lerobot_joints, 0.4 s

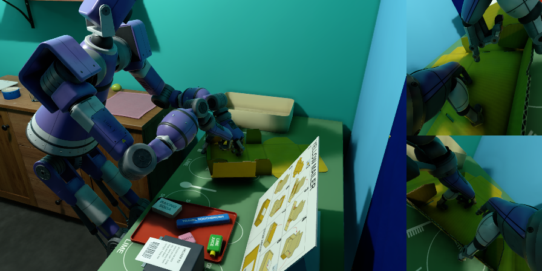R joints 69 12 -64 103 23 -82 47, 460 97 821, -9 5 -99, 91 42 -7, 72, tips 19 -13 122, 16 104 124, 6 43 74, -10 40 66. L joints 38 34 -18 104 44 -65 -3, 490 187 763, -5 -9 -100, -89 46 0, 39, tips 16 -8 109, 15 -80 110, 6 -44 74, -10 -40 66. Torso joints 412. Base. Camera 679 -955 1461, -23 85 -47, 97 25 -2
{"right_j1.pos": 69.2, "right_j2.pos": 11.5, "right_j3.pos": -64.1, "right_j4.pos": 102.6, "right_j5.pos": 22.9, "right_j6.pos": -82.0, "right_j7.pos": 47.1, "right_grip.pos": 75, "right_thumb_x.pos": 19.0, "right_thumb_y.pos": -13.0, "right_thumb_z.pos": 122.4, "right_index_x.pos": 15.6, "right_index_y.pos": 104.2, "right_index_z.pos": 124.3, "right_middle_x.pos": 6.3, "right_middle_y.pos": 43.2, "right_middle_z.pos": 74.2, "right_ring_x.pos": -9.9, "right_ring_y.pos": 40.1, "right_ring_z.pos": 65.7, "left_j1.pos": 37.9, "left_j2.pos": 34.5, "left_j3.pos": -18.0, "left_j4.pos": 104.1, "left_j5.pos": 44.4, "left_j6.pos": -64.7, "left_j7.pos": -3.3, "left_grip.pos": 41, "left_thumb_x.pos": 15.6, "left_thumb_y.pos": -7.7, "left_thumb_z.pos": 109.0, "left_index_x.pos": 15.2, "left_index_y.pos": -80.2, "left_index_z.pos": 110.5, "left_middle_x.pos": 6.3, "left_middle_y.pos": -43.8, "left_middle_z.pos": 74.2, "left_ring_x.pos": -10.1, "left_ring_y.pos": -40.2, "left_ring_z.pos": 66.0, "t1.pos": 412.5, "forward.pos": 0.0, "left.pos": 0.0, "turn_left.pos": 0.0}

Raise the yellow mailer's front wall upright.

{"right_j1.pos": 73.5, "right_j2.pos": 6.2, "right_j3.pos": -60.3, "right_j4.pos": 88.7, "right_j5.pos": 37.7, "right_j6.pos": -86.3, "right_j7.pos": 39.8, "right_grip.pos": 69, "right_thumb_x.pos": 17.6, "right_thumb_y.pos": -6.2, "right_thumb_z.pos": 124.2, "right_index_x.pos": 15.7, "right_index_y.pos": 106.0, "right_index_z.pos": 123.4, "right_middle_x.pos": 6.3, "right_middle_y.pos": 43.5, "right_middle_z.pos": 73.6, "right_ring_x.pos": -9.9, "right_ring_y.pos": 40.5, "right_ring_z.pos": 65.2, "left_j1.pos": 36.8, "left_j2.pos": 34.3, "left_j3.pos": -17.9, "left_j4.pos": 103.7, "left_j5.pos": 44.3, "left_j6.pos": -63.4, "left_j7.pos": -3.7, "left_grip.pos": 45, "left_thumb_x.pos": 18.7, "left_thumb_y.pos": -3.6, "left_thumb_z.pos": 109.9, "left_index_x.pos": 15.2, "left_index_y.pos": -81.2, "left_index_z.pos": 110.5, "left_middle_x.pos": 6.3, "left_middle_y.pos": -43.8, "left_middle_z.pos": 74.3, "left_ring_x.pos": -10.1, "left_ring_y.pos": -40.2, "left_ring_z.pos": 66.4, "t1.pos": 412.1, "forward.pos": 0.0, "left.pos": 0.1, "turn_left.pos": 0.0}
